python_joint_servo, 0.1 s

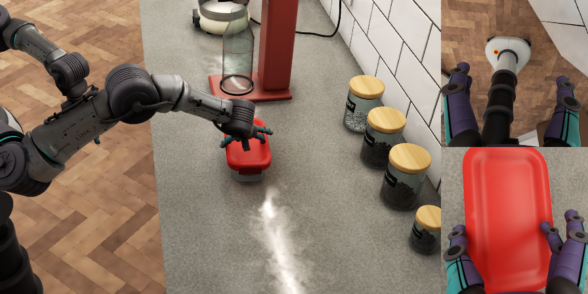R joints 130 26 -24 68 47 -46 -19, 451 -383 992, 55 21 -81, 62 -75 22, 83, tips 0 -55 93, 8 54 95, -8 32 101. L joints 105 5 80 100 104 79 2, 273 -38 962, 0 0 -100, 0 -100 0, 83, tips 0 50 96, 8 -49 97, -8 -49 97. Torso joints 329. Camera -383 -910 1813, 62 44 -65, 59 -81 1
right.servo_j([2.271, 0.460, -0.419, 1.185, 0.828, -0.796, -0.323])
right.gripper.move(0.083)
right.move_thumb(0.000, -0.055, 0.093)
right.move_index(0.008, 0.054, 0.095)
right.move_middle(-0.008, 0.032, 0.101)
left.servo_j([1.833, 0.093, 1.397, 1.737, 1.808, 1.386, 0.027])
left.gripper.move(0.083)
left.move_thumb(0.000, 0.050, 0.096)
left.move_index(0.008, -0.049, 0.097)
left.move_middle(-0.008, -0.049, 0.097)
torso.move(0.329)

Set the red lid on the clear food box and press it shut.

right.servo_j([2.268, 0.464, -0.423, 1.184, 0.823, -0.802, -0.322])
right.move_thumb(0.000, -0.053, 0.094)
right.move_index(0.008, 0.054, 0.094)
right.move_middle(-0.008, 0.035, 0.101)
left.servo_j([1.832, 0.092, 1.397, 1.735, 1.808, 1.386, 0.026])
